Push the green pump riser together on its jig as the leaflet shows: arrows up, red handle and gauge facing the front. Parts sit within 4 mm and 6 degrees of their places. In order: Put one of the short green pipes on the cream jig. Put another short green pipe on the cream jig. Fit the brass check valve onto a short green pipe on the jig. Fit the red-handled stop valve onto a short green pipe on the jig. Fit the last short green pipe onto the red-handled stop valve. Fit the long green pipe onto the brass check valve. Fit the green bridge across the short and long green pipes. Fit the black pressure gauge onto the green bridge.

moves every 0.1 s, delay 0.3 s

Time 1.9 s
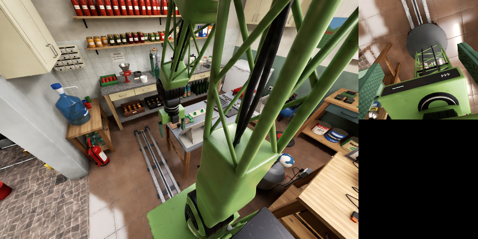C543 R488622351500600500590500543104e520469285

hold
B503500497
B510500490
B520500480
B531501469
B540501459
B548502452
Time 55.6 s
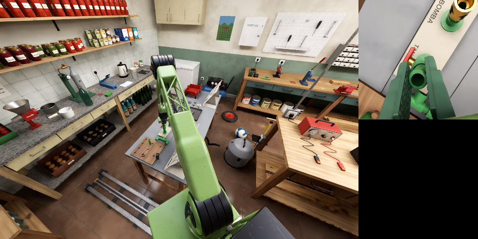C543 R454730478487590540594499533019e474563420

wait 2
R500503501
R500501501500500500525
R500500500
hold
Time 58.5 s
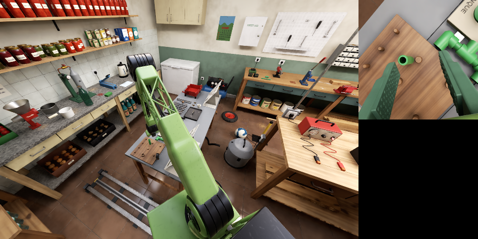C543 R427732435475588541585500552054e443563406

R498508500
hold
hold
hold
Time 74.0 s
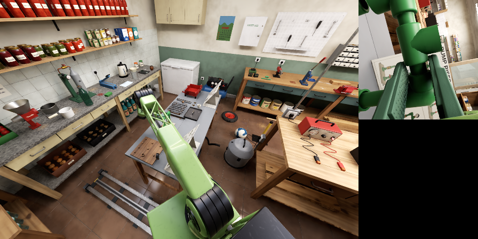C543 R463710481599511492511401495028e438614422

R500506500
R500505500
R500505500
R500505500
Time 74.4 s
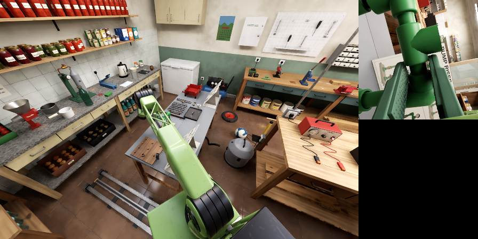C543 R464711481599510492510401495028e438616422

R500505500
R500505500
R500506500
R500505500
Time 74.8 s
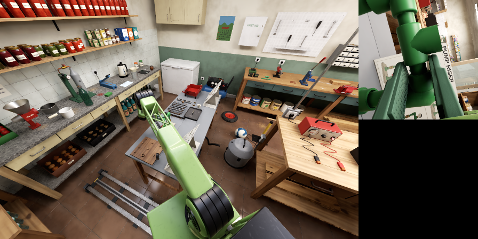C543 R463713481599510492510401495028e438618423

R500505500
R500505500
R500505500
R500504500
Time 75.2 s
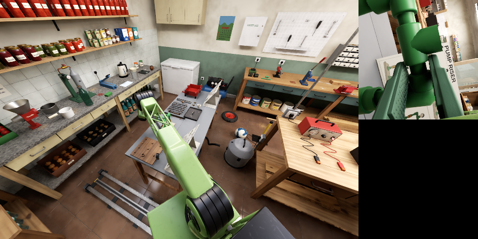C543 R463716481599510492510401495028e438620423

hold
hold
R500502500
R501501500500500500525
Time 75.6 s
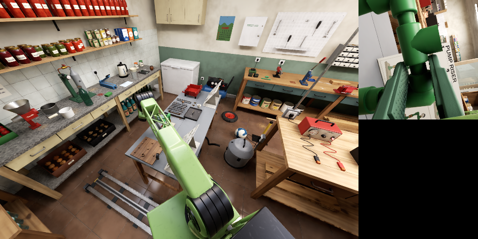C543 R463717481599510492510401496028e438621423

R501500500
hold
hold
hold
hold
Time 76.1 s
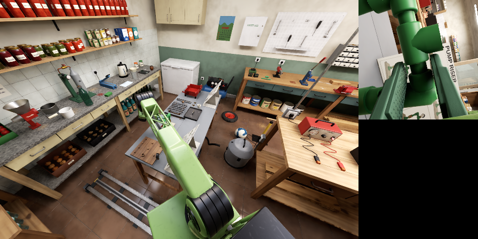C543 R464717481599510492509401496044e438621423

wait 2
R493500501
R486498501
R479496499500499502500
R476494495498498505503
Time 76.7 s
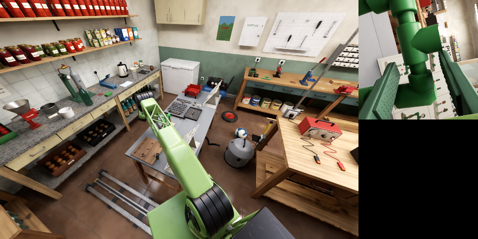C543 R462717481599510492510401496053e437621423

R478495480494497512500
R483499465489496519500
R489502457488496524500
R492507456489498527500
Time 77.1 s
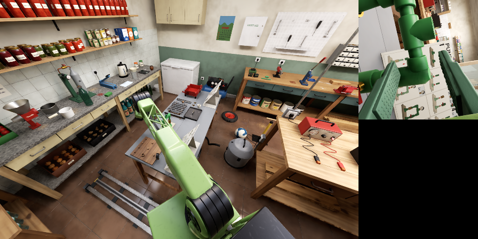C543 R454715477598518494519402500056e432615418

R494509457490500530500
R494509459492502531500
R494509460495504531500
R493510461497505531500
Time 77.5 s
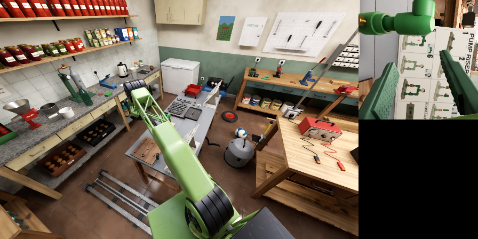C543 R449717459585553493553417517056e432588411

R493510461499506531500
R493510462501507531500
R494509463504508529500
R494508463506508527500
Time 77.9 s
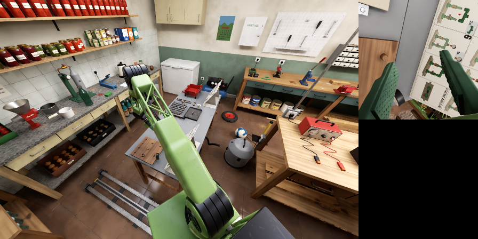C543 R446722442553584486584449516056e441566406

R495508464508508523500
R497508466510509520500
R499506473509507515500
R501504485506504508500
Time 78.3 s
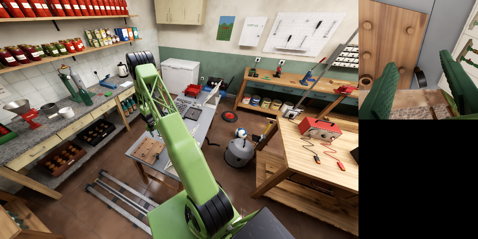C543 R444726426516598491599484504056e450553403

R501503493503502503500
R500502495
R499501494501501502500
R498502493502501503500
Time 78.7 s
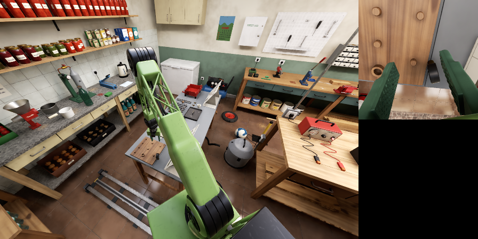C543 R443728418502600500600498496056e452550402

R499502494
R501502495502501501500
R502502496503501500500
R503501496
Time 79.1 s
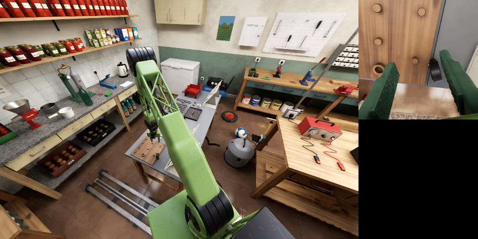C543 R443728416499600502600501495056e451550402

R501501496503501500500
R500501495
R500502494502500501500
R500502495502501501500
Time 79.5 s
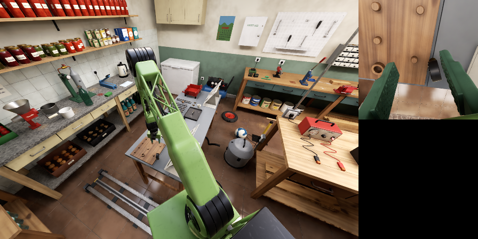C543 R444729414498600506600502493056e450550402

R499502495502501501500
R499501495502501502500
R500503490504500502500
R503509476509500501500
